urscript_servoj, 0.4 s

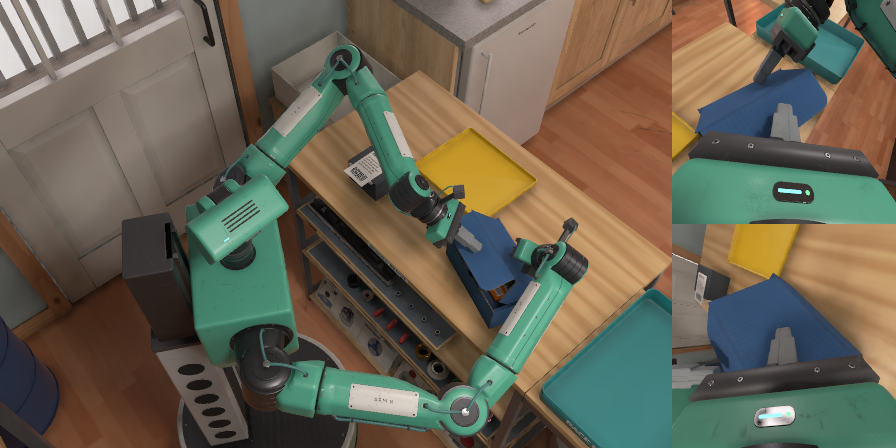R joints 84 22 -61 67 -71 88 -11, 697 -34 1011, -14 65 -74, 81 -35 -46, 0. L joints 121 29 -103 117 -115 53 71, 588 -27 1066, 66 -43 -61, -55 -84 0, 0. Torso joints 509. Base. Camera 171 -842 2404, 7 58 -81, 98 -19 -5
servoj([1.4631, 0.3799, -1.0705, 1.1763, -1.2354, 1.5426, -0.1894]) # right
rq_move(255) # right
servoj([2.1052, 0.5006, -1.8034, 2.0404, -2.0027, 0.9182, 1.2424]) # left
rq_move(255) # left
set_torso([0.509])
set_base([0.000, 0.000, 0.0000])

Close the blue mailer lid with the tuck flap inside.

servoj([1.4621, 0.3815, -1.0708, 1.1788, -1.2357, 1.5426, -0.1894]) # right
servoj([2.0597, 0.5106, -1.8147, 2.0692, -2.0712, 0.9087, 1.2661]) # left
set_base([0.000, 0.000, -0.0001])
